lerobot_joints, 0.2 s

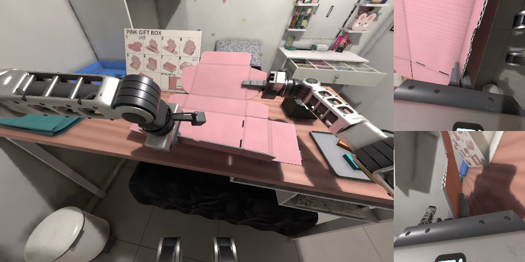R joints 58 38 -44 54 141 -68 -26, 614 -192 141, 30 95 -6, 48 -21 -85, 2. L joints 93 36 -92 130 68 -80 -10, 381 57 79, 38 -17 -91, -88 25 -41, 2. Torso joints 360. Base. Head 0 46. Camera 121 0 385, 70 0 -72, 0 -100 0
{"right_j1.pos": 57.8, "right_j2.pos": 38.4, "right_j3.pos": -44.1, "right_j4.pos": 54.3, "right_j5.pos": 140.7, "right_j6.pos": -68.0, "right_j7.pos": -26.0, "right_grip.pos": 2, "left_j1.pos": 92.9, "left_j2.pos": 35.9, "left_j3.pos": -91.8, "left_j4.pos": 130.0, "left_j5.pos": 68.3, "left_j6.pos": -80.4, "left_j7.pos": -10.0, "left_grip.pos": 2, "t1.pos": 360.3, "forward.pos": 0.0, "left.pos": 0.0, "turn_left.pos": 0.0, "pan.pos": -0.1, "tilt.pos": 45.8}

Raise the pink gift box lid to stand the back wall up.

{"right_j1.pos": 55.7, "right_j2.pos": 37.2, "right_j3.pos": -40.7, "right_j4.pos": 57.0, "right_j5.pos": 140.1, "right_j6.pos": -68.0, "right_j7.pos": -33.7, "right_grip.pos": 0, "left_j1.pos": 94.0, "left_j2.pos": 34.9, "left_j3.pos": -92.3, "left_j4.pos": 129.8, "left_j5.pos": 67.6, "left_j6.pos": -82.8, "left_j7.pos": -8.5, "left_grip.pos": 0, "t1.pos": 359.7, "forward.pos": 0.1, "left.pos": 0.0, "turn_left.pos": 0.0, "pan.pos": 0.0, "tilt.pos": 45.8}
